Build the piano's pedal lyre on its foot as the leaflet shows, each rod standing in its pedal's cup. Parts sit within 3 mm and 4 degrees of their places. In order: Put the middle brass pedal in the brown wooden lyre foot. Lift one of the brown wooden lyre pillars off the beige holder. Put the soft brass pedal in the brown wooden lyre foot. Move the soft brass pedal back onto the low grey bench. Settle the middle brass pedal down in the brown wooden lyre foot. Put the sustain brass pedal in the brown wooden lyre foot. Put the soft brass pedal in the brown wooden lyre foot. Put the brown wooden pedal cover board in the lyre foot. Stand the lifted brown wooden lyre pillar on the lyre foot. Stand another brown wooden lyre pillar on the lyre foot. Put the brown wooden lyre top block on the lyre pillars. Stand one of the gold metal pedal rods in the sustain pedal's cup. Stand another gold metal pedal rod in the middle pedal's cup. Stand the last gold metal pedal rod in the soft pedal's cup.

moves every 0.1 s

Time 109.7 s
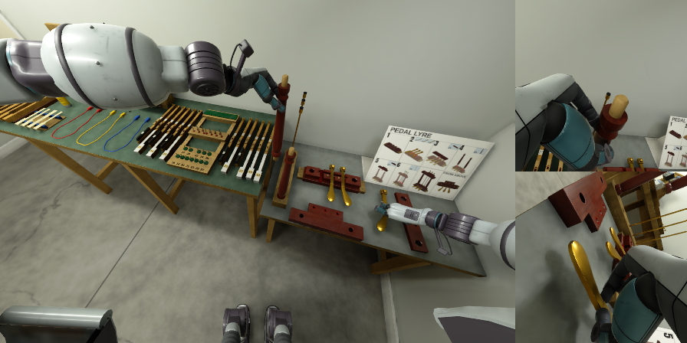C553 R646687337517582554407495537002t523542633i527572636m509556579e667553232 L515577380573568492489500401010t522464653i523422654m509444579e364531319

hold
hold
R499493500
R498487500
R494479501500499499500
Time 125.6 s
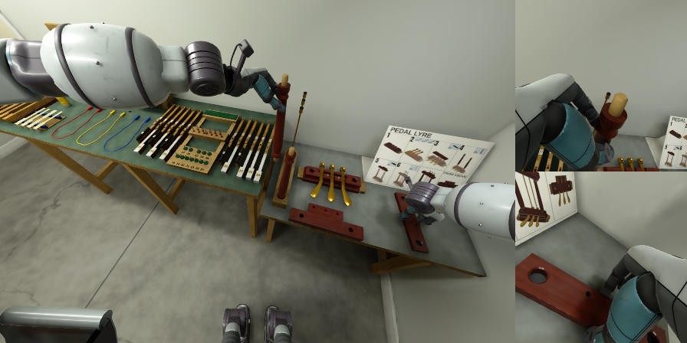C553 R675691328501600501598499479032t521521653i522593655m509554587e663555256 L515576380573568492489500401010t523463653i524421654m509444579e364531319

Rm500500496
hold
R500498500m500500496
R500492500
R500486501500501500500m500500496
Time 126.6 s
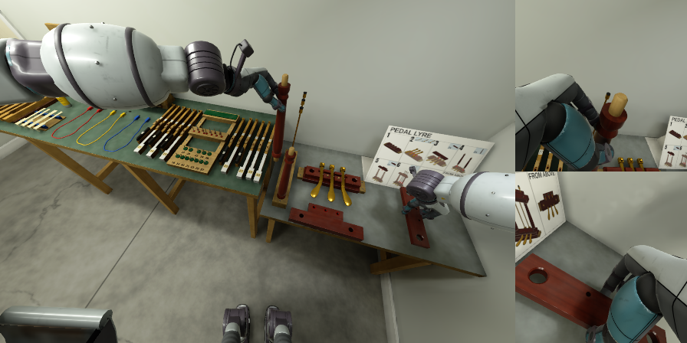C553 R671679331502600502594498466033t521521653i522593655m509555579e664552255 L515576380573568492489500401010t523463653i524421654m509444579e364531319

R467488522499519498500
R464492524500520498500e485506541
R462494525500520498500
R462495526500519499500 Lt503475492
R462496526500519499500
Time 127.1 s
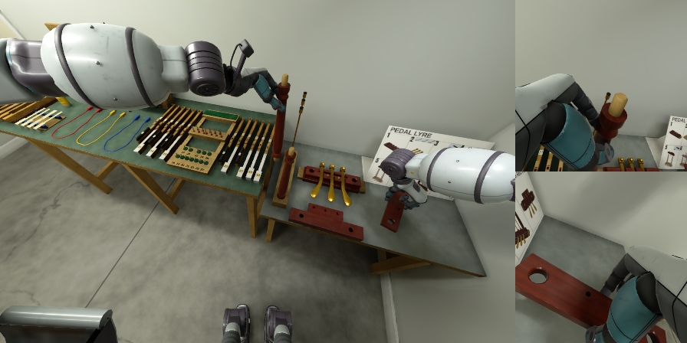C553 R653675343506600501577496436033t521521653i522593655m509555579e657556273 L515577380573568492489500401010t523463653i524421654m509444579e364531319

R462495526500519499500
R462494526501520500500
R463494526501520500500
R464493526501519500500
R464492526501519500500e478506530
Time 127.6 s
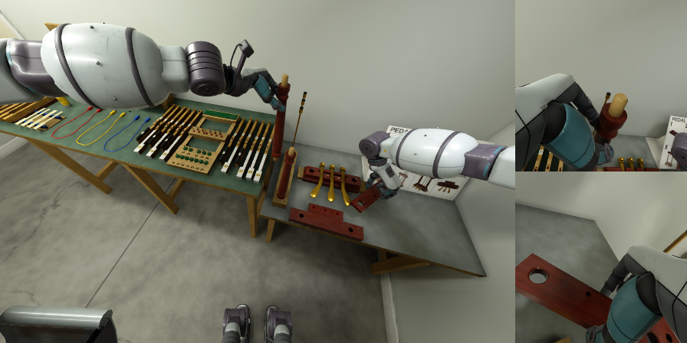C553 R633672356507600501550497413033t521521653i522593655m509555579e646561290 L515577380573568492489500401010t523463653i524421654m509444579e364531319

R464491526501519501500e478504528
R465490526501519501500
R465489525501519501500
R466490524501519502500
R467490524501519502500
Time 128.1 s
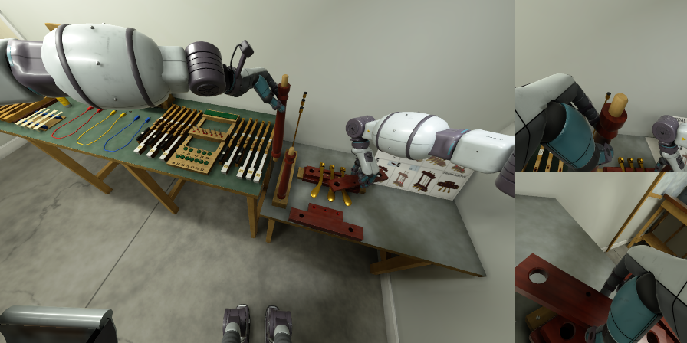C553 R615667370505600500517499401033t521521653i522593655m509555579e635564303 L515577381573568492489500401010t523463653i524421654m509444579e364531319

R468490524501519502500
R468492523501519502500
R470496522501519503500
R475502519501517503500
R481510515501514502500
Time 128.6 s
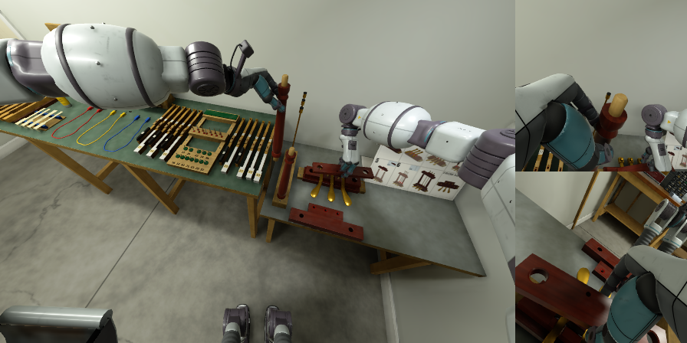C553 R599665382501600500483500402033t521521653i522593655m509555579e625568312 L515577381573568492489500401010t523463653i524421654m509444579e365531319

R488515509501511501500
R494516504501507501500
R498511502t503527495m500501500
R499505500501501500500
hold
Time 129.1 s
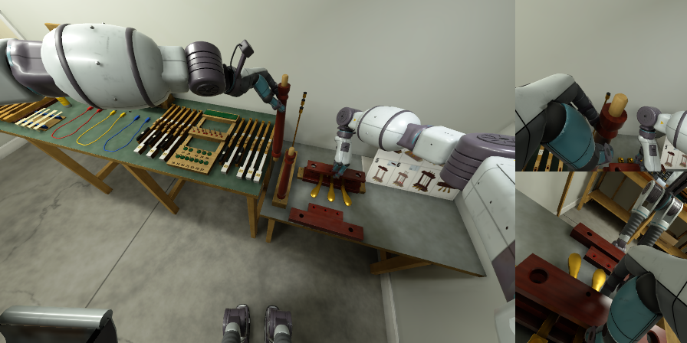C553 R595671384500600501471501404033t522521653i522593655m509556579e621573314 L515577380573568492489500401010t523463653i524421654m509444579e364531319

hold
hold
R500504500499500500500
R500509500
R500511499499501499500
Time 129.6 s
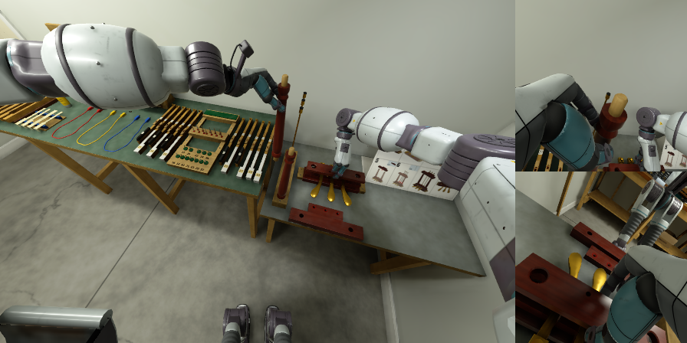C553 R595673384500600500471500404033t522521653i522593655m509556579e620574314 L515577381573568492489500401010t523463653i524421654m509444579e364531319

R500509500
R500508500
R500508500
R500506500
R500507499
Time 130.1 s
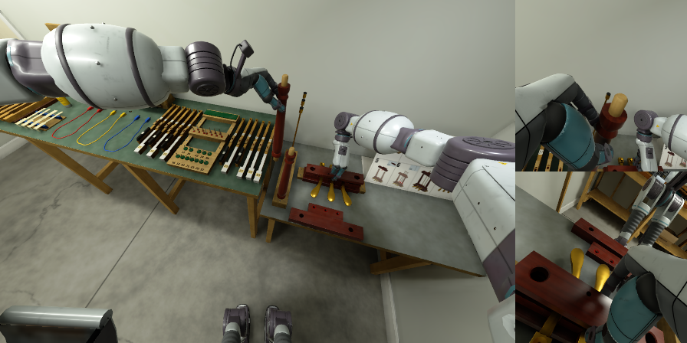C553 R595677385501600500470500405033t522521653i522592655m509556579e618576315 L515577381573568492489500401010t523463653i524421654m509444579e365531319

hold
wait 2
Rt502521496i502480496
Rt501507499i501493499
R500499500t500499500i500501500
R500498500
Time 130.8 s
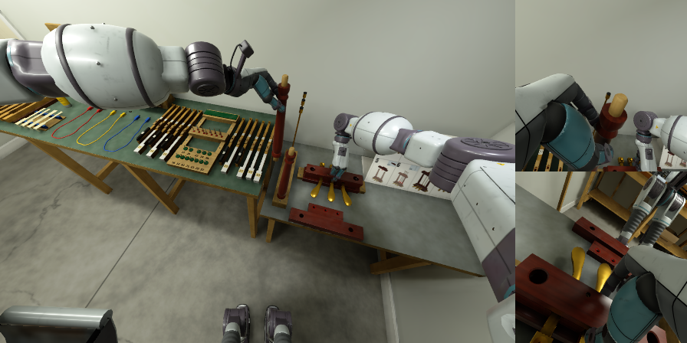C553 R595678384501600500471500404035t521519653i522593655m509556579e617577315 L515577381573568492489500401010t523463653i524421654m509444579e364531319

R500497500i500501500
R500495500t501500500i500501500
R500492500t500498500i500503500
R500488500t500494500i500507500m500499504
R500484498499504500500t500492500i500509500m500500507
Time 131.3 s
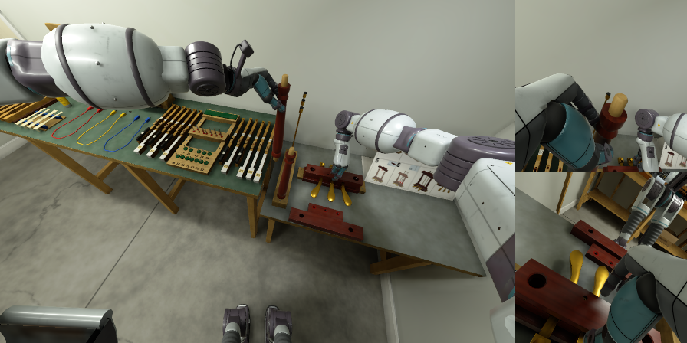C553 R595674384501600500470501405042t521515653i522599655m509555581e619575314 L515577381573568492489500401010t523463653i524421654m509444579e364531319

R499481497498509501500t500495500m500500507
R500481494497514501500m500500508
R500482491496517501500m500499506
R499485489496518502500m500499506e517494488
R500488488496518502500
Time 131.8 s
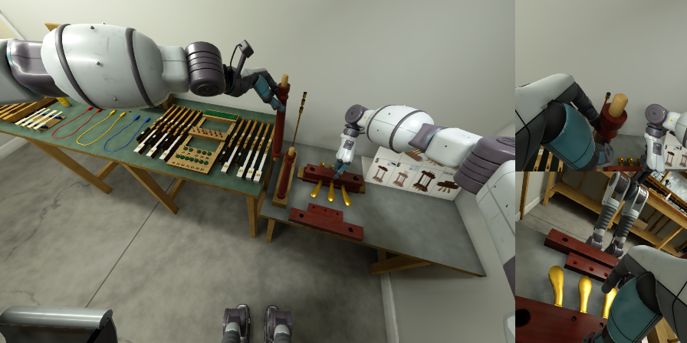C553 R595666381499600495448496415048t522511653i522604655m509554591e626572310 L515577381573568492489500401010t523463653i524421654m509444579e364531319

R500490488497519502500t500501500
R500492488497519502500
R500494489497519502500
R500496489496519502500
R500497489496519502500
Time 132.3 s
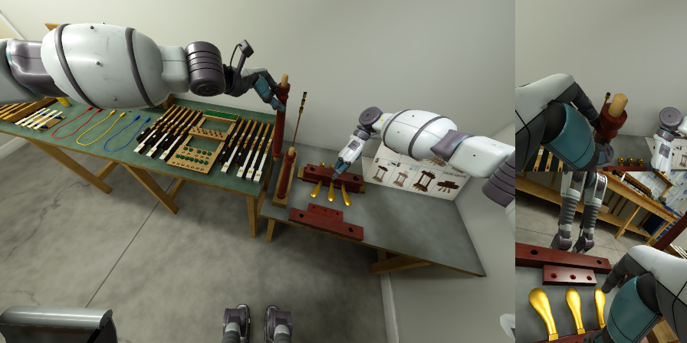C553 R594662374494599490421489440047t521512653i522604655m509554593e635571300 L515577380573568492489500401010t523463653i524421654m509444579e364531319

R499497490497518503500
R500497490497518503500
R500499489497519502500
R500499490497519502500
R500499490497519503500
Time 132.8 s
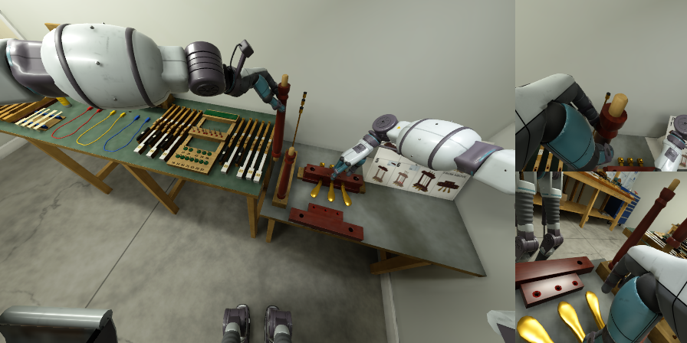C553 R594660369487598487406483471047t521512653i522604655m509554593e644571289 L515577380573568492489500401010t523463653i524421654m509444579e364531319

R500501490497519503500
R499501491497519503500
R499501491497518503500
R500501490497518503500 L501500500
R499502490497519502500 L506501499
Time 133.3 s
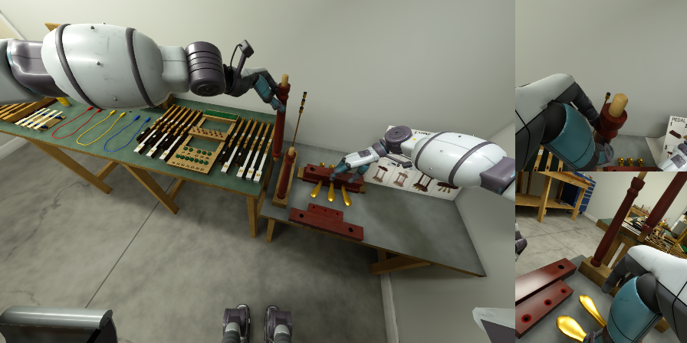C553 R593661364478597487402479504047t521512653i522604655m509554593e652570277 L515577381573568492489500401010t523463653i524421654m509444579e365531319

R499502490498519502500 L513503499
R499503490498518503500 L523506499501499500500
R499503490497518503500 L531509499501498500500e523514519
R498504491497519503500 L540512498502498499500e531519523
R498503491497519503500 L546514498502497498500e537524525
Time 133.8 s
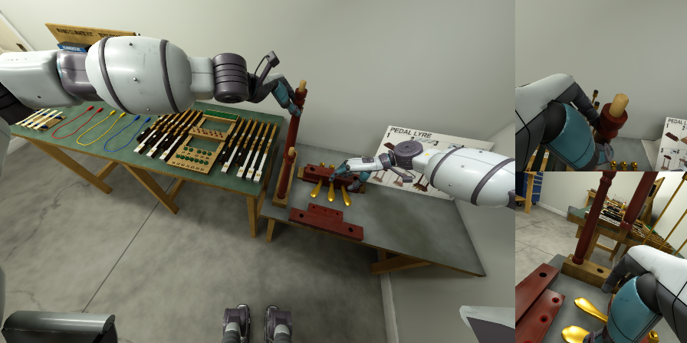C553 R592662360471595490409476535047t521512653i522604655m509554593e658567264 L528580380573568494491501400010t522463653i524421654m509444579e375536327

R498504489497519503500 L550518497502496497500e542531526
R498504489497518503500 L551519497503495497500e545534524
R498504489497518503500 L551520497503495498500e547535522
R497504490497518503500 L551519497503495498500e550534519
R497505488497519502500 L551521497502494498500e551533516
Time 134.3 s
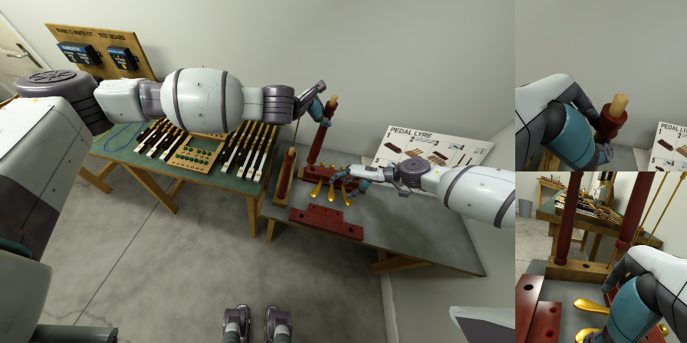C553 R590664354464593496429475566047t521512653i522604655m509554593e662564252 L557591379576565503499505400010t522463653i524421654m509444579e398552339

R496504489497519502500 L551519496502494498500e554531513
R496505487497518503500 L551518496502493498500e556528511
R495506487496518503500 L552517496501493499500e559525509
R495505487496519503500 L553514496500492500500e562520506
R495504487497519503500 L554511496499492500500e564514504
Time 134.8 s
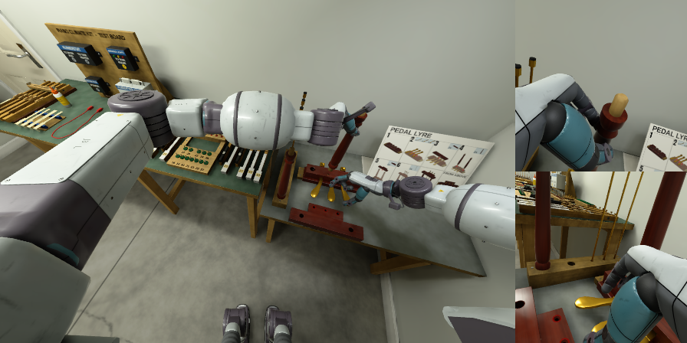C553 R588667348459591503457478588047t522512653i522604655m509554593e665560244 L584600378576563512511505401010t522463653i524421654m509444579e428566344

R494506485497518502500 L554509496498491501500e566510502
R493506485496518502500 L554506496498491501500e568506499
R493505485496518503500 L554501496498491502500e568501496
R493505484496518503500 L551500496497491503500e566498492
R491507481496518502500 L544502496496492503500e558499490
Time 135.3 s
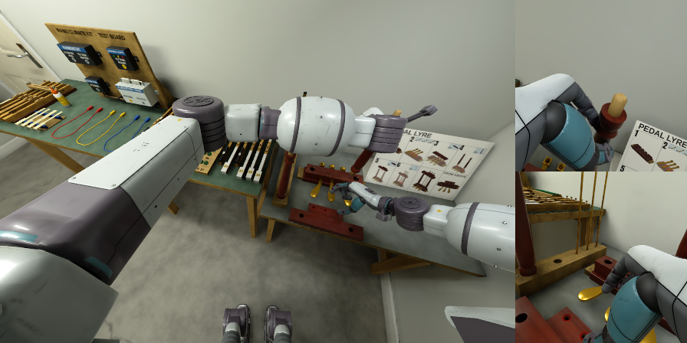C553 R584670341456589511489483598047t522512653i522604655m509554593e666557239 L611602376572566520526500403010t522463653i524421654m509444579e462568343

R491505481496518502500 L535504497497493503500e547499490
R490506477495518502500 L521509499498495502500e530502492
R489505476496518502500 L509510500e515504495
R489503475496516502500 L502506501
R489504475496514502500
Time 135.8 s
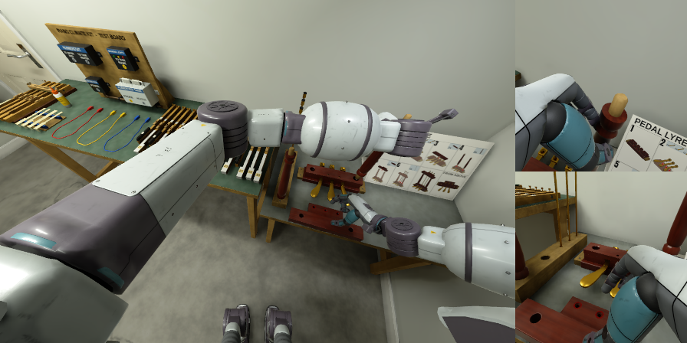C553 R579672329457589518521491597047t522512653i522604655m509554593e667557236 L620606376569569522531498405010t522463653i524421654m509444579e476569339

R491502478497511501500
R494501482498508501500
R497501490
R499501497500501500500 L500500500500499500500
R499500500
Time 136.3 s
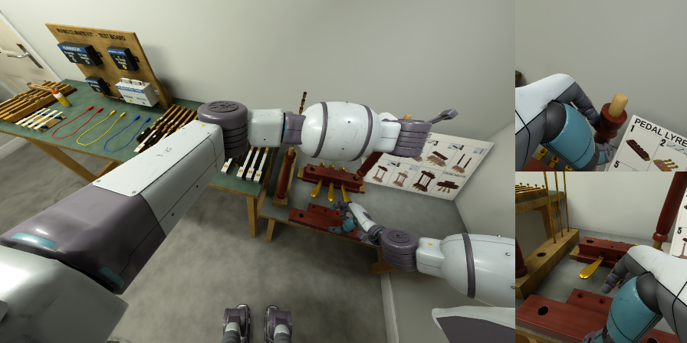C553 R577673323458588520531493595047t522512653i522604655m509554593e666558235 L619606376569569522532499405010t522463653i524421654m509444579e476570339

hold
L499500500
L498503500
L497507501
L498508501
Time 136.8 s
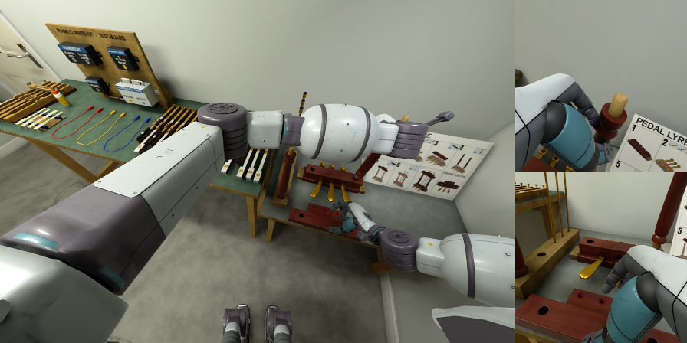C553 R577673323458588520530493595047t522512653i522604655m509554593e666558235 L619609376569569523532499405010t522463653i524421654m509444579e476571339

L499508501
L500507500
L500508500
L500509500
L500511500e500512496
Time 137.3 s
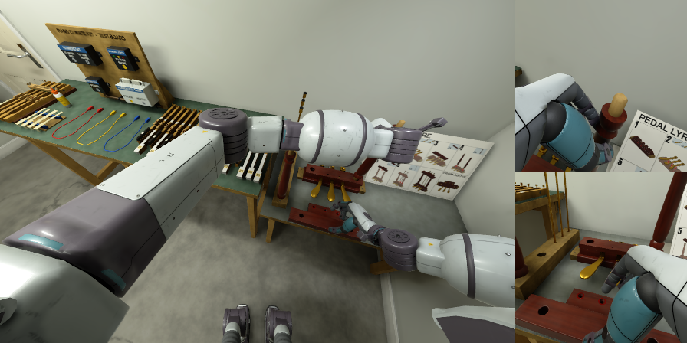C553 R577673323458588520530493595047t522512653i522604655m509554593e666558235 L619613376569569523532499405010t522463653i524421654m509444579e476574338

L500511499e500517495
L500511499e499518494
L500510500
L500508500
hold
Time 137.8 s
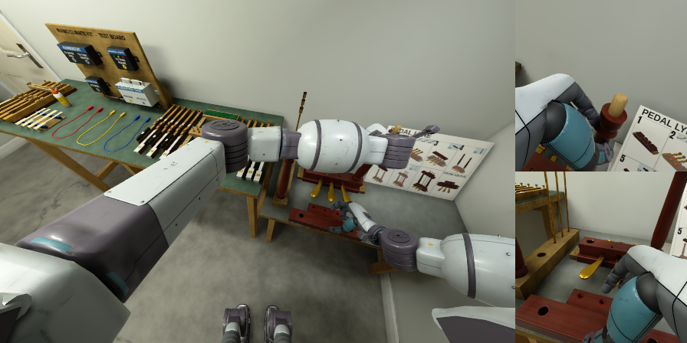C553 R577673323458588520530493595047t522512653i522604655m509554593e666558235 L619618376569569523532499405010t523463653i524421654m509444579e476580336

hold
L499501500
hold
Lt502481495i502517495
Lt501493499i501506499
L499501500t500501500i500499500
L499501500
L499500500
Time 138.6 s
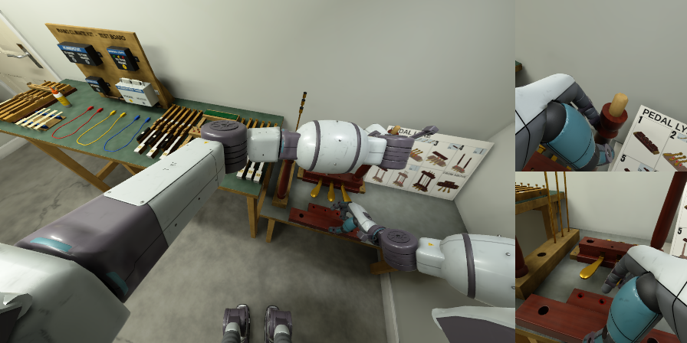C553 R577673323458588520530493595047t522512653i522604655m509554593e667558235 L618618376569568523532499405012t523465654i524419655m509444579e475581336

L499500499t500500499i500499500
L498500499t500502500i500498500
L497499499t499508500i498493500m500501504
L495498499t499512500i498488500m500500507
L491497497t499510500i498490500m500500507
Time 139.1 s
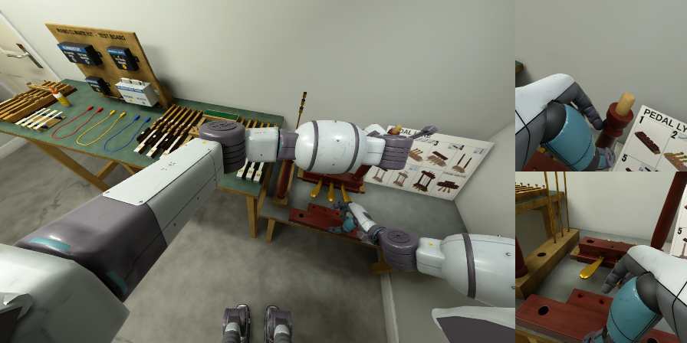C553 R577673323458588520530493595047t522512653i522604655m509554593e666558235 L617618376569569523532499405019t522469653i523415654m509445581e474581336

L486497495t499505500i499496500m500500507
L479495493m500501506e479498506
L471493492m500501506e471497508
L462489492500502500500e461496509
L455488493500503500500e452495509
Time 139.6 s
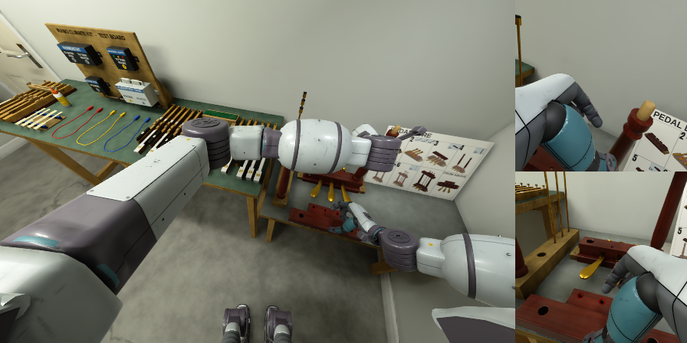C553 R577673323458588520530493595047t522512653i522604655m509554593e666558235 L604615372569568522532499405029t521477653i522408655m509446592e461581339

L450484497500503500500e446492508
L449484500500504500500e444490506
L449483503501504500500e443488504
L449483505501505500500e443486502
L450483507501505500500e442485499
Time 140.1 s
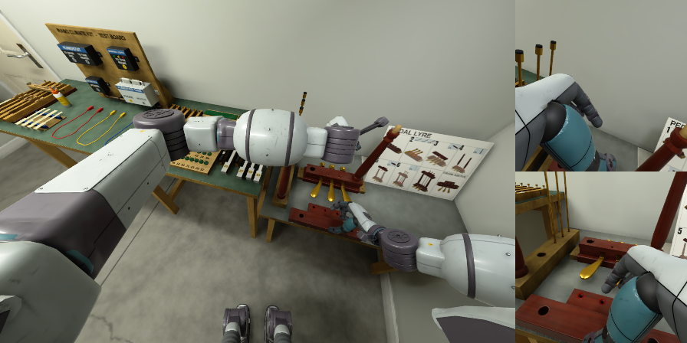C553 R577673323458588520530493595047t522512653i522604655m509554593e667558235 L581608371571568520526500404029t521477653i522408655m509446592e433576342

L449483508501505501500e442484496
L449483508501505501500e442483493
L449485509500506500500e441483489
L449487509500506500500e440483485
L448491508500507500500e440484481
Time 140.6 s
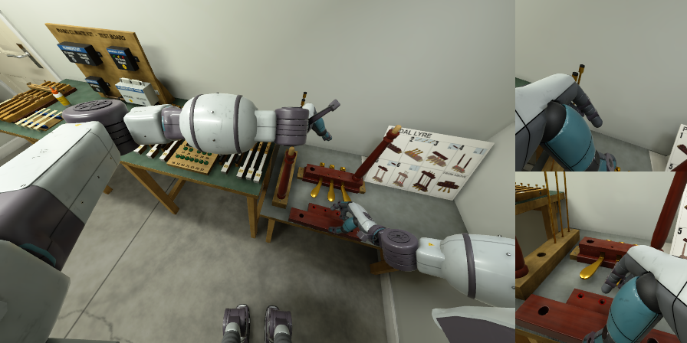C553 R577673323458588520530493595047t522512653i522604655m509554593e667558235 L552598376572568514516503401029t521477653i522408655m509446593e403567337

L447495505500507500500e440485477
L447500502500507500500e441487473
L448506497500507500500e444489469
L450513491500508500500e448492467
L453518486499508500500e452496465
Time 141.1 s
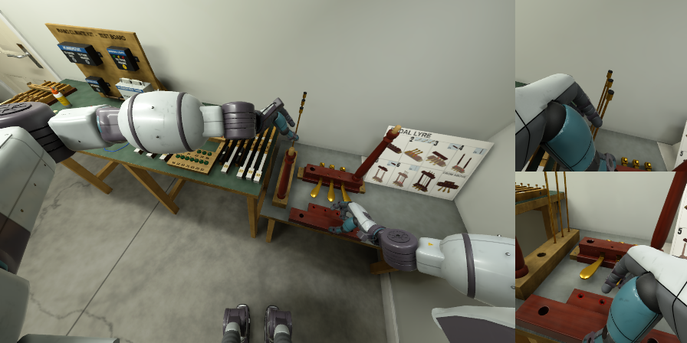C553 R577673323458588520530493595047t522512653i522604655m509554593e667558235 L525600375573568505504504400029t521477653i522408655m509446593e373561323

L457523481498507500500e457499465
L462526477499506500500e463501466
L468530474499506500500
L478530474498505500500
L489528476498504500500
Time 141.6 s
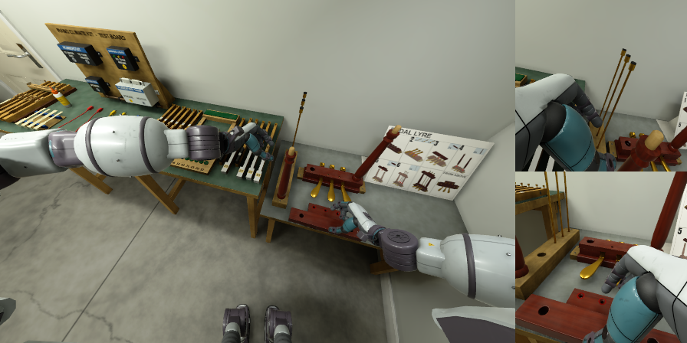C553 R577673323458588520530493595047t522512653i522604655m509554593e667558235 L507612364573568497493502400029t521477653i522408655m509446593e355563306

L501521482499504500500
L509513490
L509505496
hold
hold
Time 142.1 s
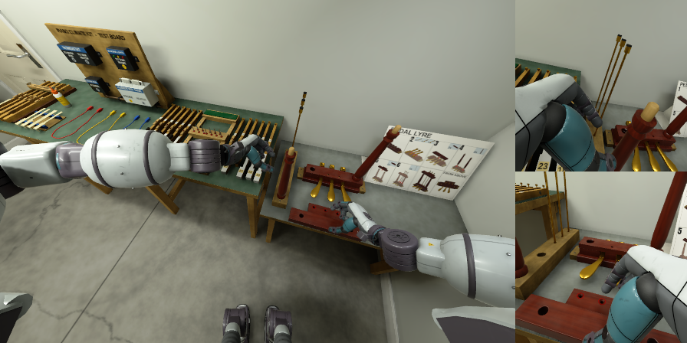C553 R577673323458588520530493595047t522512653i522604655m509554593e666558235 L508620357573568493489501401029t521477653i522408655m509446593e355568305

hold
hold
hold
L507502500
L513503499e510502510
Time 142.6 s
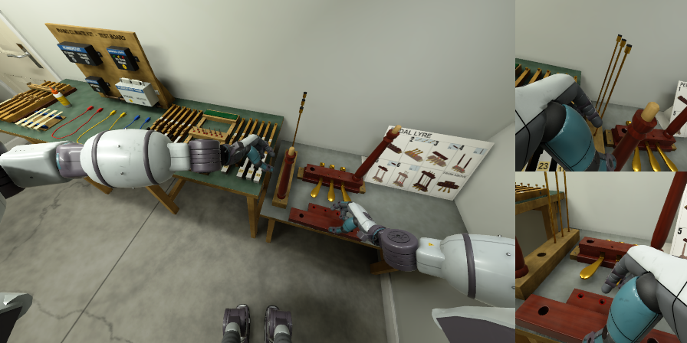C553 R577673323458588520530493595047t522512653i522604655m509554593e667558235 L509620357573568493489501401029t521477653i522408655m509446593e356568306

L518504498e514505514
L519504498500501501500e515507513
L519506498e515510512
L517503499e514508510
L515504498e513508509
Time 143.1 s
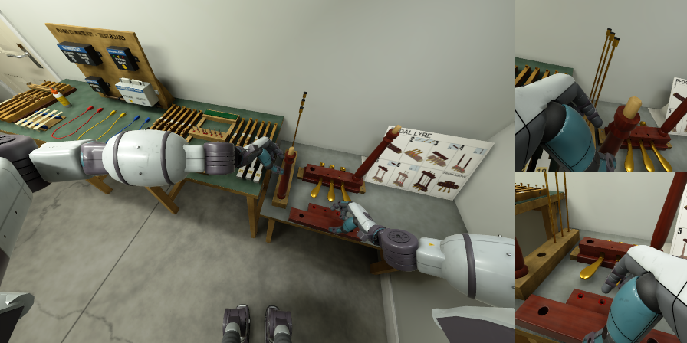C553 R577673323458588520530493595047t522512653i522604655m509554593e666558235 L517622356572569492488501401029t521477653i522408655m509446593e364572312

L513502499
L511502499
L509502499
L505502499
L502501499
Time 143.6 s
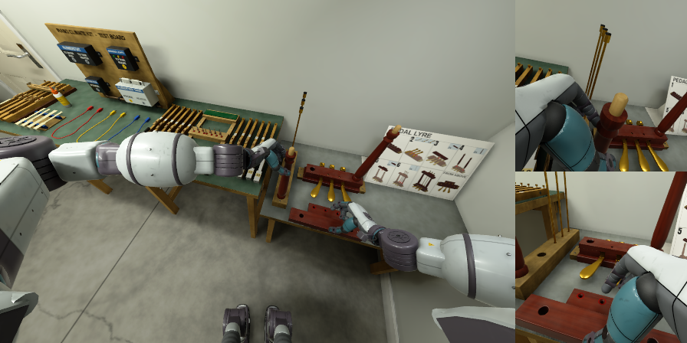C553 R577673323458588520530493595047t522512653i522604655m509554593e666558235 L523623356572569492488501401029t521477653i522408655m509446593e368575315

hold
hold
Lt500496500i500503500
Lt500495500i500505500
Lt500495500
Lt500495500i501504500
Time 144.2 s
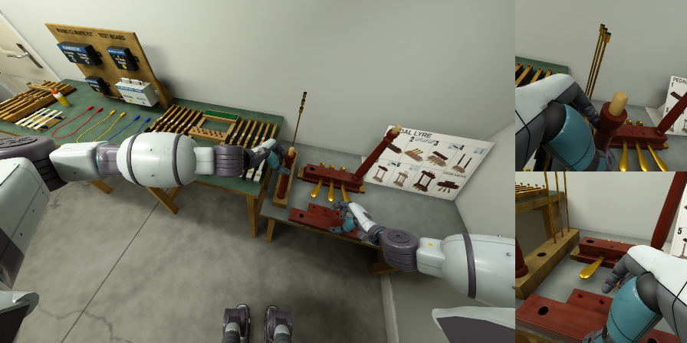C553 R577673323458588520530493595047t522512653i522604655m509554593e666558235 L524623356572569492488501401023t521472653i522412655m509446593e368575315

Lt500496500i501504500
Lt500496500i501504500
Lt500496500i500504500
Lt500495500i500504500
Lt500495500i500504500
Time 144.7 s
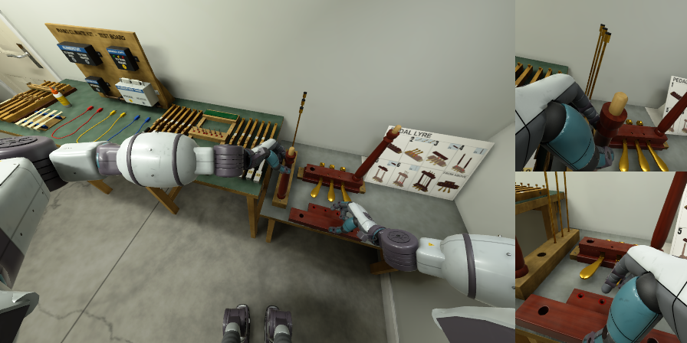C553 R577673323458588520530493595047t522512653i522604655m509554593e667558235 L524623356572569492489501401014t522467653i523418655m509446593e368575315

Lt500495500i501504500
Lt500499500i500501500
Lt500491498i501509498m500500499
Lt501482494i502518494m500501496
Lt502475491i504525491
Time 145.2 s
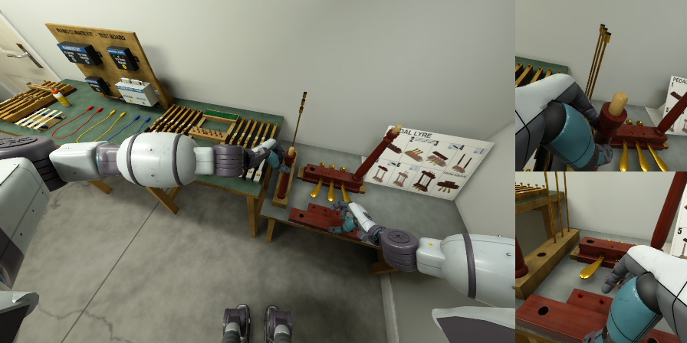C553 R577673323458588520530493595047t522512653i522604655m509554593e667558235 L524623356572569492489501401010t521463653i523420655m509446591e368575315

Lm500500496
Lt503475492i504524492m500500496
Lm500500496
Lm500500496
hold
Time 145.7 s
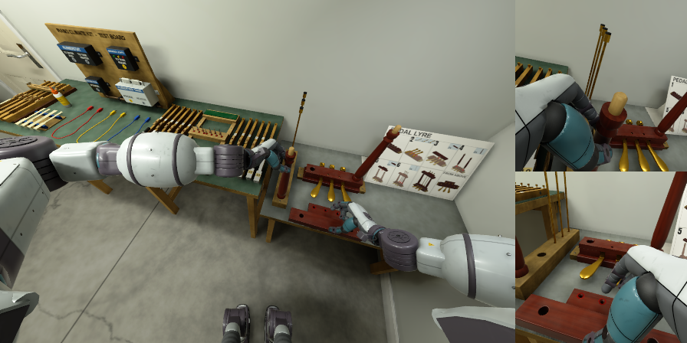C553 R577673323458588520530493595047t522512653i522604655m509554593e667558235 L524623356572569492489501401009t521462653i523420654m509446584e368575315

L500497500m500500496
L500492500
L500487500m500500496
L500484500
L500483500t504476492m500499498e499487504
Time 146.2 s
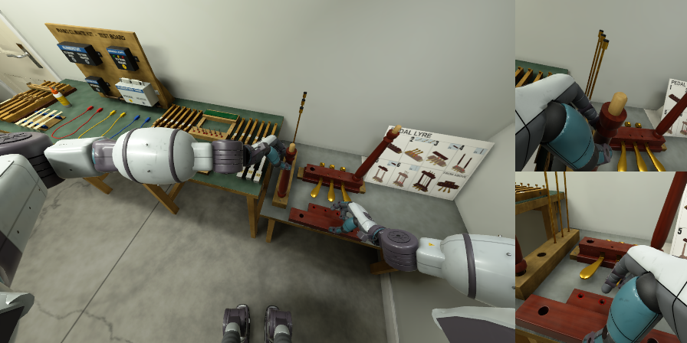C553 R577673323458588520530493595047t522512653i522604655m509554593e667558235 L524618356572569492489501401009t521462653i523420654m509446579e368573315

L500483501e499486504
L500483501e499488504
L500483500500499500500e500490503
L505483503499498501500
L513482510499496501500
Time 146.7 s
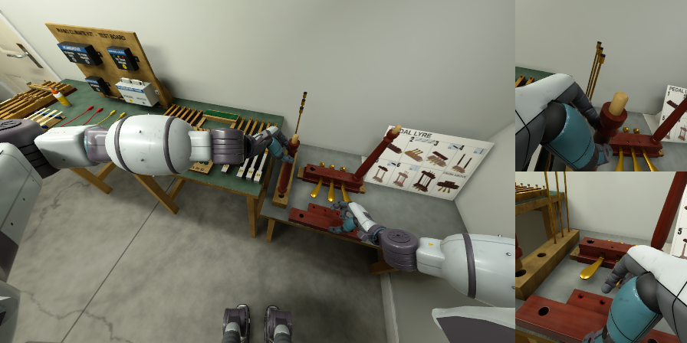C553 R577673323458588520530493595047t522512653i522604655m509554593e667558235 L524610356572569493490500401009t521462653i523420654m509445579e369567318

L523488518498494502500
L533494524497491503500e541501530
L540496529497488503500e552503533
L543497530499486502500e558506531
L543495531500485501500e559506527
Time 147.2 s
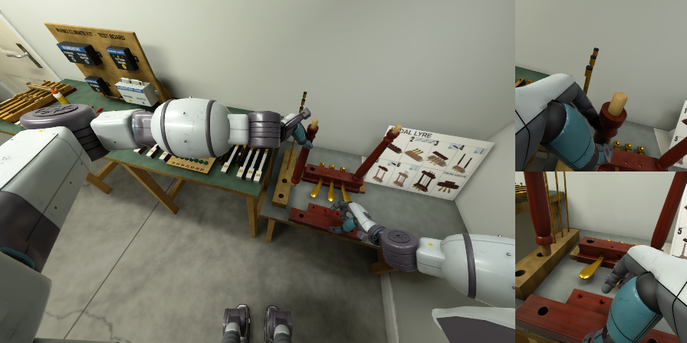C553 R577673323458588520530493595047t522512653i522604655m509554593e666558235 L543606371570571503510495401009t521462653i523420654m509445579e390567332

L543493530502485501500e560507524
L541491530503485500500e560506520
L540490530504485499500e557506516
L535493529504486498500e551506511
L529499524504488498500e543508507
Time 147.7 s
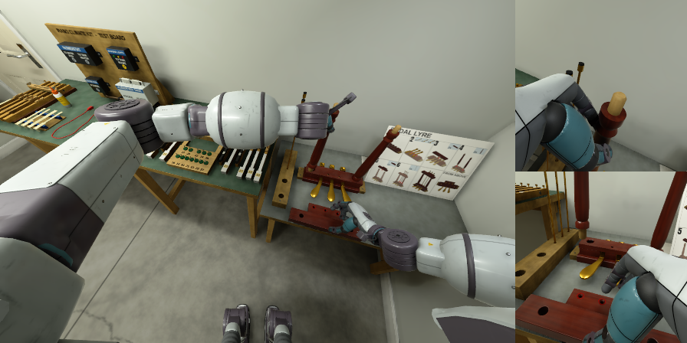C553 R577673323458588520530493595047t522512653i522604655m509554593e666558235 L563603387568570523534499406009t521462653i523420654m509445579e419570342

L520506517503491498500e531510503
L511511509502495498500e518510500
L503510504501497499500
hold
hold
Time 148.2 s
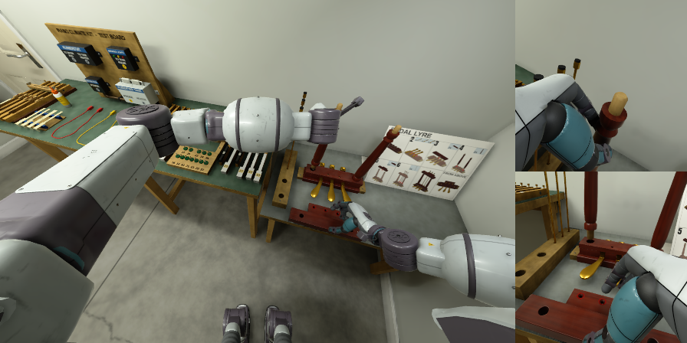C553 R577673323458588520530493595047t522512653i522604655m509554593e667558235 L568606391567568529540500408009t521462653i523420654m509445579e428573342

hold
hold
L500504501
L500508501
L500510500
